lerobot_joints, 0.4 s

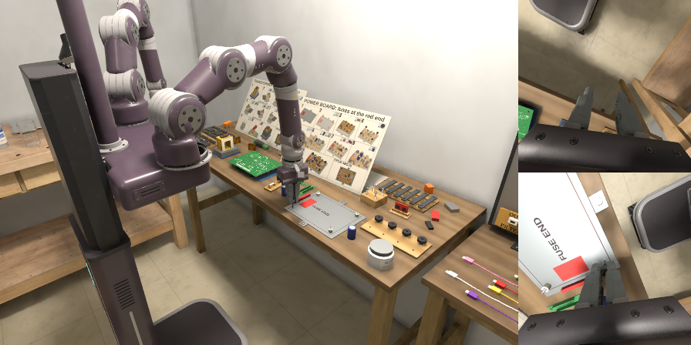R joints -5 60 15 96 0 9 -70, 438 -154 47, 0 0 -100, -97 26 0, 11. L joints 51 21 39 109 0 11 -34, 247 420 159, 0 0 -100, -30 96 0, 36. Torso joints 802. Base. Camera -228 -893 678, 52 72 -47, 79 -60 -5
{"right_j1.pos": -5.1, "right_j2.pos": 59.9, "right_j3.pos": 15.1, "right_j4.pos": 95.5, "right_j5.pos": 0.3, "right_j6.pos": 9.4, "right_j7.pos": -70.0, "right_grip.pos": 12, "left_j1.pos": 51.2, "left_j2.pos": 20.9, "left_j3.pos": 39.3, "left_j4.pos": 108.9, "left_j5.pos": 0.1, "left_j6.pos": 11.3, "left_j7.pos": -34.1, "left_grip.pos": 38, "t1.pos": 802.0, "forward.pos": 0.0, "left.pos": 0.0, "turn_left.pos": 0.0}

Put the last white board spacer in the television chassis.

{"right_j1.pos": -5.2, "right_j2.pos": 61.8, "right_j3.pos": 15.4, "right_j4.pos": 94.1, "right_j5.pos": 0.3, "right_j6.pos": 8.8, "right_j7.pos": -70.0, "right_grip.pos": 0, "left_j1.pos": 51.2, "left_j2.pos": 20.9, "left_j3.pos": 39.3, "left_j4.pos": 108.8, "left_j5.pos": 0.1, "left_j6.pos": 11.3, "left_j7.pos": -34.1, "left_grip.pos": 38, "t1.pos": 802.0, "forward.pos": -0.1, "left.pos": 0.1, "turn_left.pos": 0.0}
